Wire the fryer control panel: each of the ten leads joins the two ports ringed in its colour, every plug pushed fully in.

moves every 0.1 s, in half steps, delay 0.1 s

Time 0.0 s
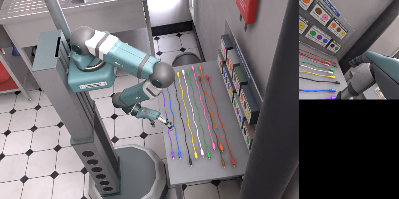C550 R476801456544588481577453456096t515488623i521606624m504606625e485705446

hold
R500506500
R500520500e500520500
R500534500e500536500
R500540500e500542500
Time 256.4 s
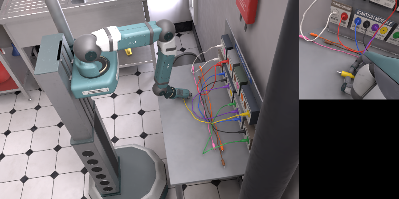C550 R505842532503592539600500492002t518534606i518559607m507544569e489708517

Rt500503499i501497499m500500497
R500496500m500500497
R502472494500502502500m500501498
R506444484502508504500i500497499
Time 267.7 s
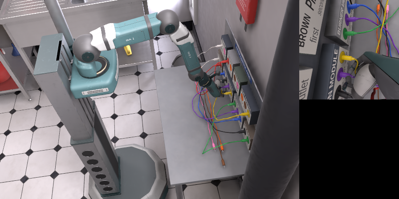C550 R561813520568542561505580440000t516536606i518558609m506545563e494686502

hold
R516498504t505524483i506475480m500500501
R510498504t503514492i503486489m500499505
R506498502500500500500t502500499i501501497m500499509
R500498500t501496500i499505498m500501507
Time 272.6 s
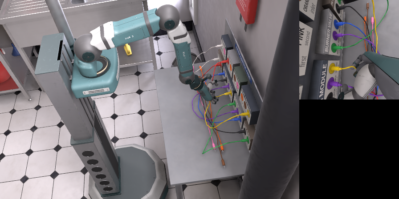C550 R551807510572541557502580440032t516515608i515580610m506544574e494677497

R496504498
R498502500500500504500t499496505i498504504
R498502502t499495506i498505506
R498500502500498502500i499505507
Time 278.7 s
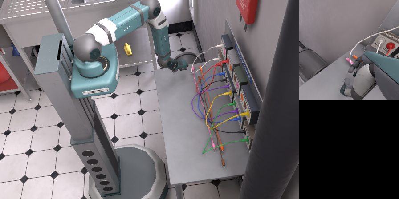C550 R503831577488595528594502533009t518530607i518563608m506543574e474694541

hold
hold
hold
R518508504500502500500
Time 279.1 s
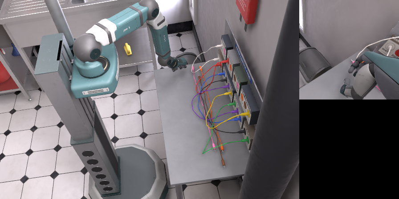C550 R503833581489596525592500540009t518530607i518563608m506543574e473696543

R536518508498502500500
R544520510498504500500
R546516510
R546510508500504500500
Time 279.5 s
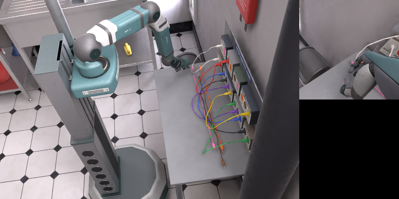C550 R509836583489596525592500539009t518530607i518563608m506543574e474700541

R546504506500504500500
R546502506500504500500
R544504508500504500500
R534508506500504500500
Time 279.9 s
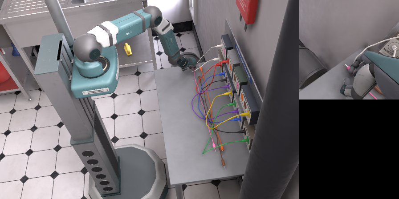C550 R519837585490596524593501536009t518530607i518563608m506543574e476704539

R522514502
R510518500
R502524498i499502501
Rt500505500i500498503
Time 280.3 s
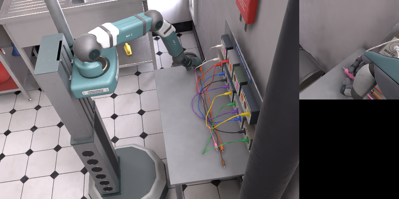C550 R525839586491596525594500534008t518530607i518561606m506543574e476709537

R494518496i499499504
R492518496
Rt500503499i499500504
Rt500502500
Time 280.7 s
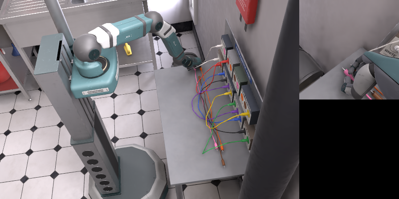C550 R525840586492596525594499534001t518534607i519557603m506543574e476710537

Rt500502500i499500505
Rt500503500i499501505
Rt500503500i499501505
Rt500504500i499500505
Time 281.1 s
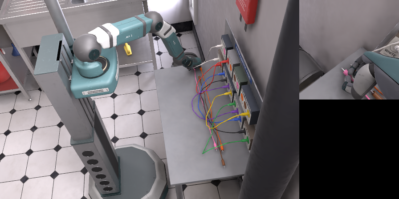C550 R525840586492596525594499534000t518537607i520553603m506543574e476710537

Rt500504500
Rt500500499i499500505
Rt500500499
Ri499500504
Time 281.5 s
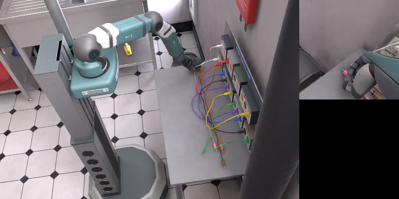C550 R525840586492596525594499534000t518538608i520551604m506543574e476710537

Ri499500504
hold
hold
R490518496500500502500i499500504
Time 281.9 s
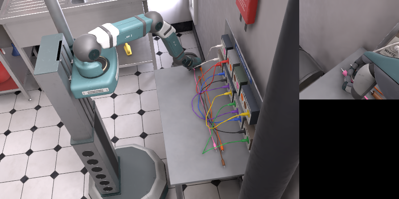C550 R525840586492596525594499534000t518536607i520549604m506543574e476710537

Rt500505497i499503503
Rt501508496i500500502m500500497
Rt501510495i500498501
Rt501510495m500500497
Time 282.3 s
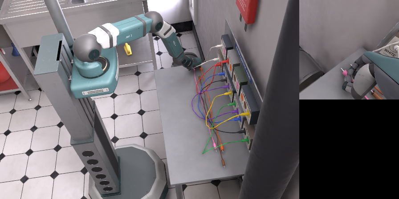C550 R525840586492596526594499534000t518537607i520550603m506544573e476710537

Rm500500497
Rm500500497
Rm500500497
hold
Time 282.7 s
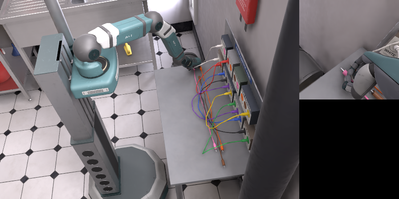C550 R525840586492596526594499534000t518538607i520550603m507544569e476710537

R502502500500500500500m500500497
hold
R500504502m500500497
Rt500507496i500498500
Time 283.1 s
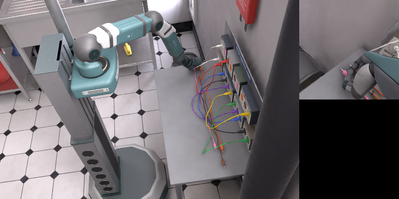C550 R526839586492596526594499534000t518539607i520550605m507544566e477709537

R500500500t500504498i500500501m500501499
Rm500500502
Rm500500503
hold
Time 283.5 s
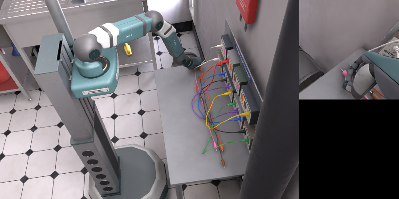C550 R526839586492596525594499534000t518539607i520551606m507544565e477709537

Rm500500502
R496508500t500502498i499501501m500500502
R490518498500500502500t500497499i499506502m500500502
R490512496t500493500i498511503m500501504
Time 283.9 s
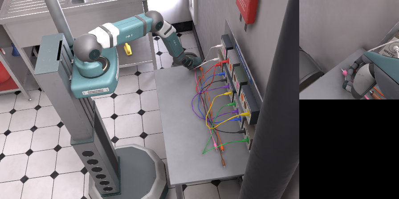C550 R526839586492596526594499534000t518539606i520551605m507544568e477709537

R492498496498500502500t500491502i498513504
R498482492t500494501i498512504m500500502
R506468488500502502500t500497500i499509503m499500502
R512460486500504500500i500502500m499499503
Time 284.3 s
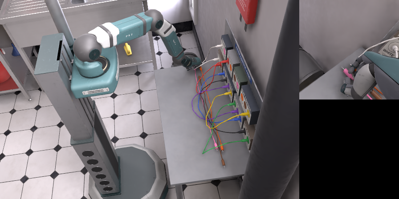C550 R525838585491596525594500534008t518531607i518563608m507545572e477707537

R512466484500504500500m500499502
R508478488i500498500
Ri500498500
hold
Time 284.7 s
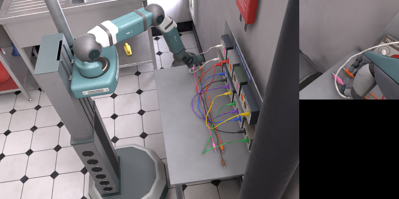C550 R527831582492596525595500531010t518530607i518565608m506543574e479699536

R500500500
hold
hold
hold
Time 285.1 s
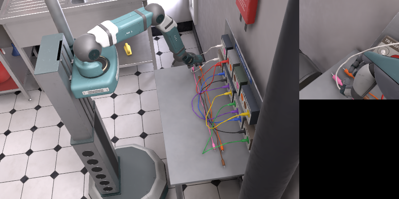C550 R527831582492596525595500531009t518530607i518564608m506543574e479699536

R500502500502502500500
R494510506508506502500
R490520512512512504500
R488530514514514504500
